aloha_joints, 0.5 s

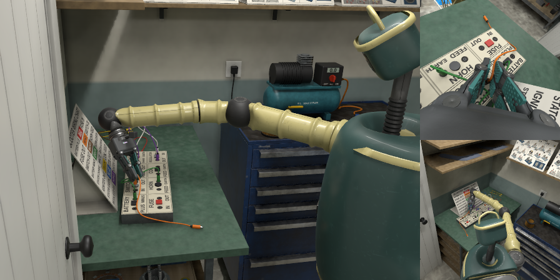R joints 92 13 83 49 -44 -109 -116, 844 15 102, -66 28 -70, 38 92 1, 11. Torso joints 591. Base. Camera 31 1132 813, 39 -84 -38, -90 -44 4
[1.607, 0.222, 1.448, 0.856, -0.771, -1.898, -2.026, 0.10, 0.591, 0.000, 0.000, 0.000]

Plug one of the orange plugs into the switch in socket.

[1.625, 0.210, 1.392, 0.833, -0.731, -1.892, -2.055, 0.01, 0.594, 0.000, 0.000, 0.000]
